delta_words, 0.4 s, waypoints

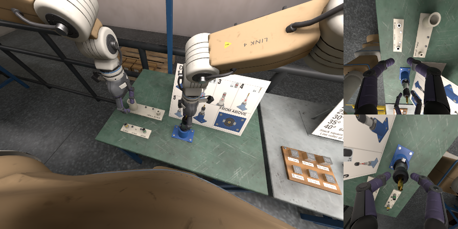R 64 442 258, 0 100 0, 10 -1 -99, 44, tips 0 -31 146, 0 30 147. L -170 370 283, 0 100 0, 19 0 98, 28, tips 0 22 146, 0 -22 147. Base. Head 11 57. Camera 1451, 0 84 54, 100 0 0

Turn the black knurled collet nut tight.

R right 0 ccw 57t500500500i500501500 L close 1t500500500i500500500 B500500500 E500500
